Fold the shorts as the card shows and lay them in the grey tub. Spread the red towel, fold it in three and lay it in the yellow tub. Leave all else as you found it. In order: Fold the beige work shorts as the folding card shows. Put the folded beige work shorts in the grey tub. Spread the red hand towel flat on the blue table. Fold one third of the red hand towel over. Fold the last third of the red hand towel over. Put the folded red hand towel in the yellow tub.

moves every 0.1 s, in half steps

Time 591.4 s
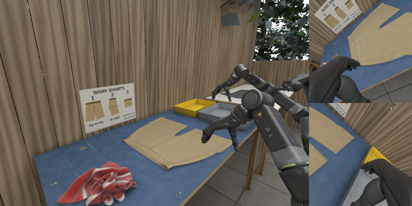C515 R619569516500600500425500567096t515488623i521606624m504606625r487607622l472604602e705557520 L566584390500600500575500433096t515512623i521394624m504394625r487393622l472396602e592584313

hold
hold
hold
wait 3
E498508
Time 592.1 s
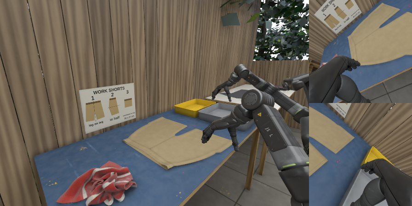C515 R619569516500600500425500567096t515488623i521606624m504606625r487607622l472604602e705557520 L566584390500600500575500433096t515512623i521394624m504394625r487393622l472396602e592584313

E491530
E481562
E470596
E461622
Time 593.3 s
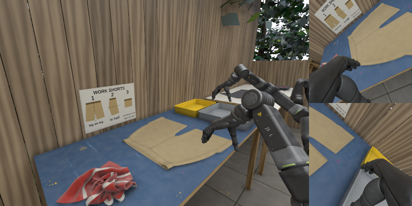C515 R619569516500600500425500567096t515488623i521606624m504606625r487607622l472604602e705557520 L566584390500600500575500433096t515512623i521394624m504394625r487393622l472396602e592584313

hold
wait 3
R506486498e500494497 L504488499e498494501
R507468496501500502500e502480493 L507470496501500502500e500480500
R509450495e505464488 L507454496e503466500
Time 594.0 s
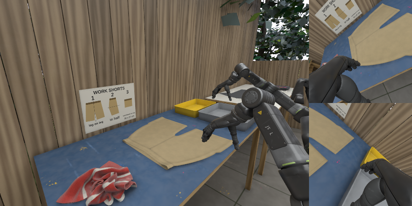C515 R619568516500600500425500567096t515488623i521606624m504606625r487607622l472604602e705555519 L566582390500600500575500433096t515512623i521394624m504394625r487393622l472396602e592583314

R507442496501500502500e502456485 L507444496501500502500e498460507
R504452499e501460486 L504450499e500460506
R501458502e504458486 L501458502e503458500
R501462502e507456486 L501460502e507456496
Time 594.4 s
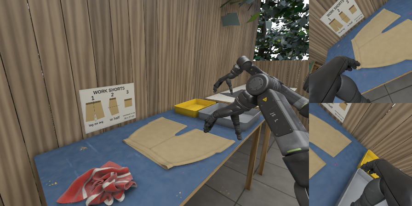C515 R620555515499600501425499566096t515488623i521606624m504606625r487607622l472604602e706545516 L567570389499600501575501434096t515512623i521394624m504394625r487393622l472396602e592574314

R503458500e508452485 L503456503e506454498
R503456500e505454485 L503454500e507454499
R501456502e504454483 L501454502e504456502
R500462503e504458486 L500460503e503462503
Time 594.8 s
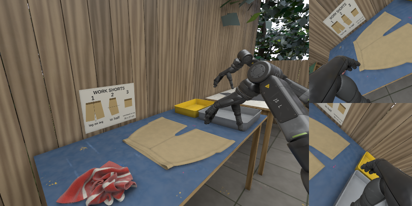C515 R620546515499600501425499566096t515488623i521606624m504606625r487607622l472604602e707535512 L567561390499600501575501433096t515512623i521394624m504394625r487393622l472396602e594563314

R498464504e502460487 L500462503e501464504
R498464504e502458487 L500462503e503464503
R500474503e505462490 L503470503e506466500
R501488504499500498500e502478493 L500486503497500500500e501484504
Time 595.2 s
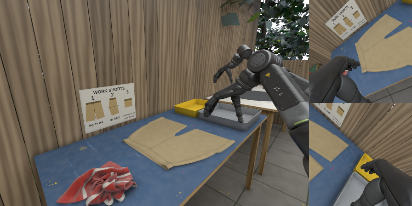C515 R619540516500600501425499566096t515488623i521606624m504606625r487607622l472604602e708526509 L566554390500600501575501433096t515512623i521394624m504394625r487393622l472396602e594556314

R501500504 Le495500510
hold
hold
hold
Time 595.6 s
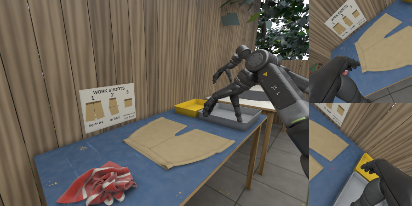C515 R618540516501600500425500566096t515488623i521606624m504606625r487607622l472604602e708525509 L566554391500600500575500433096t515512623i521394624m504394625r487393622l472396602e594556315

hold
R506496498 E501491
E505467
E510435
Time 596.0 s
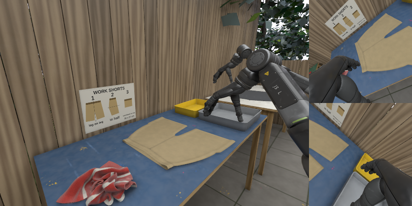C515 R619539516500600500425500566096t515488623i521606624m504606625r487607622l472604602e708525509 L566554390500600500575500433096t515512623i521394624m504394625r487393622l472396602e594556315

E515407
E516396
E515407
E510437
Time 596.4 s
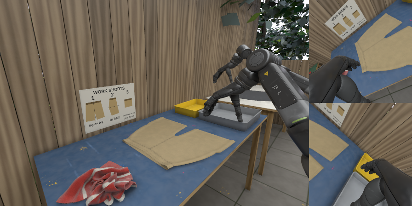C515 R619540516500600500425500566096t515488623i521606624m504606625r487607622l472604602e708525509 L566554390500600500575500433096t515512623i521394624m504394625r487393622l472396602e594556315

hold
hold
hold
hold
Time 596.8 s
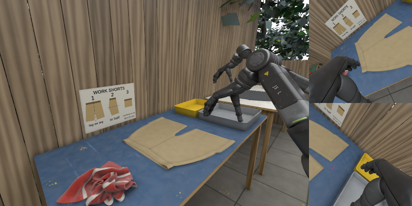C515 R619539516500600500425500566096t515488623i521606624m504606625r487607622l472604602e708525509 L566554390500600500575500433096t515512623i521394624m504394625r487393622l472396602e594556315

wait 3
E498514
E493542
E488574
E484596
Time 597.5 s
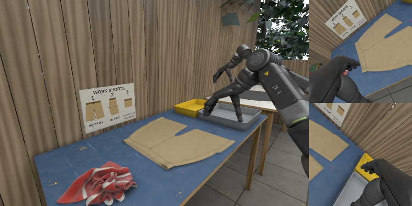C515 R619539516500600500425500566096t515488623i521606624m504606625r487607622l472604602e708525509 L566554390500600500575500433096t515512623i521394624m504394625r487393622l472396602e594556315

E484597
E487578
hold
hold
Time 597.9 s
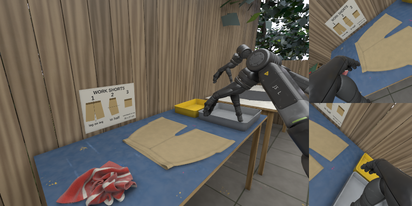C515 R619539516500600500425500566096t515488623i521606624m504606625r487607622l472604602e708525509 L566554390500600500575500433096t515512623i521394624m504394625r487393622l472396602e594556315

hold
hold
hold
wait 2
B501501500
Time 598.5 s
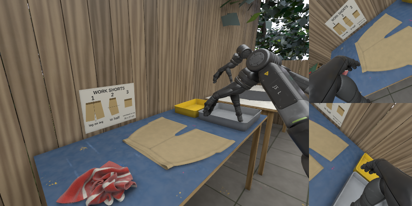C515 R619539516500600500425500566096t515488623i521606624m504606625r487607622l472604602e708525509 L566554390500600500575500433096t515512623i521394624m504394625r487393622l472396602e594556315

B505505499
B512511498
B519519497
B526525496
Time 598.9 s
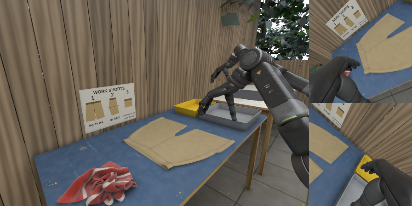C515 R612539516500600500426500567096t515488623i521606624m504606625r487607622l472604602e702525509 L559553391499600500574500433096t515512623i521394624m504394625r487393622l472396602e587556316

B532530494
B538536493
L499500501 B541540493
B545543493
